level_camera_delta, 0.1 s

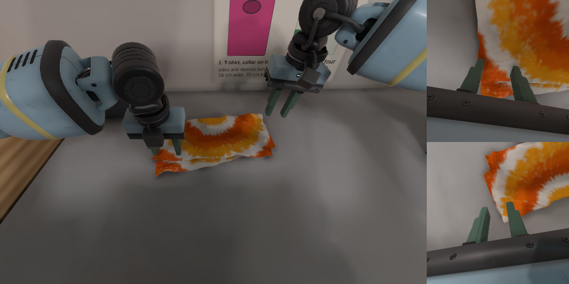R 153 271 378, -14 99 8, -99 -14 0, 29. L -112 336 311, 1 98 18, 100 -1 -1, 44. Base. Head 0 45. Camera 360, 0 71 71, 100 0 0

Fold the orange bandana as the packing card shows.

R490501487502500504499 L499510500500500500500
